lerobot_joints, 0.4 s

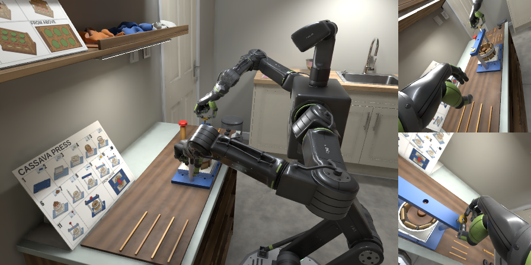R joints 112 41 -104 122 67 -76 85, 462 -115 225, 0 1 -100, 100 0 0, 10, tips 17 29 107, 18 63 108, 6 44 67, -10 42 60, -21 40 54. L joints 123 96 -115 113 124 -58 -44, 391 333 238, 15 -21 -97, -56 79 -26, 35, tips 15 -22 124, 24 -72 125, 6 -72 125, -10 -40 66, -21 -39 60. Torso joints 431. Base. Camera 164 1076 699, 24 -88 -40, -96 -27 0
{"right_j1.pos": 111.6, "right_j2.pos": 41.0, "right_j3.pos": -104.2, "right_j4.pos": 121.9, "right_j5.pos": 66.9, "right_j6.pos": -75.9, "right_j7.pos": 85.5, "right_grip.pos": 10, "right_thumb_x.pos": 17.5, "right_thumb_y.pos": 28.6, "right_thumb_z.pos": 106.9, "right_index_x.pos": 18.0, "right_index_y.pos": 63.0, "right_index_z.pos": 108.0, "right_middle_x.pos": 6.4, "right_middle_y.pos": 44.0, "right_middle_z.pos": 67.2, "right_ring_x.pos": -9.9, "right_ring_y.pos": 42.0, "right_ring_z.pos": 59.8, "right_little_x.pos": -21.3, "right_little_y.pos": 40.4, "right_little_z.pos": 54.2, "left_j1.pos": 123.0, "left_j2.pos": 95.5, "left_j3.pos": -114.7, "left_j4.pos": 113.2, "left_j5.pos": 124.2, "left_j6.pos": -57.8, "left_j7.pos": -43.9, "left_grip.pos": 37, "left_thumb_x.pos": 15.0, "left_thumb_y.pos": -21.7, "left_thumb_z.pos": 124.1, "left_index_x.pos": 23.9, "left_index_y.pos": -72.0, "left_index_z.pos": 125.3, "left_middle_x.pos": 6.4, "left_middle_y.pos": -72.2, "left_middle_z.pos": 125.5, "left_ring_x.pos": -9.9, "left_ring_y.pos": -40.1, "left_ring_z.pos": 65.6, "left_little_x.pos": -21.4, "left_little_y.pos": -39.1, "left_little_z.pos": 59.7, "t1.pos": 431.0, "forward.pos": 0.0, "left.pos": 0.0, "turn_left.pos": 0.0}

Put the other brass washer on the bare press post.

{"right_j1.pos": 111.5, "right_j2.pos": 41.0, "right_j3.pos": -104.3, "right_j4.pos": 121.7, "right_j5.pos": 66.9, "right_j6.pos": -75.9, "right_j7.pos": 85.2, "right_grip.pos": 7, "right_thumb_x.pos": 17.4, "right_thumb_y.pos": 30.0, "right_thumb_z.pos": 105.0, "right_index_x.pos": 18.6, "right_index_y.pos": 59.2, "right_index_z.pos": 106.3, "right_middle_x.pos": 6.4, "right_middle_y.pos": 44.0, "right_middle_z.pos": 67.2, "right_ring_x.pos": -10.0, "right_ring_y.pos": 42.1, "right_ring_z.pos": 59.8, "right_little_x.pos": -21.0, "right_little_y.pos": 40.4, "right_little_z.pos": 54.3, "left_j1.pos": 123.0, "left_j2.pos": 95.5, "left_j3.pos": -114.7, "left_j4.pos": 113.2, "left_j5.pos": 124.2, "left_j6.pos": -57.8, "left_j7.pos": -43.9, "left_grip.pos": 37, "left_thumb_x.pos": 14.8, "left_thumb_y.pos": -21.5, "left_thumb_z.pos": 124.6, "left_index_x.pos": 23.7, "left_index_y.pos": -72.7, "left_index_z.pos": 125.7, "left_middle_x.pos": 6.4, "left_middle_y.pos": -72.2, "left_middle_z.pos": 125.5, "left_ring_x.pos": -9.9, "left_ring_y.pos": -40.2, "left_ring_z.pos": 65.7, "left_little_x.pos": -20.7, "left_little_y.pos": -39.1, "left_little_z.pos": 58.9, "t1.pos": 431.0, "forward.pos": 0.0, "left.pos": -0.1, "turn_left.pos": 0.0}
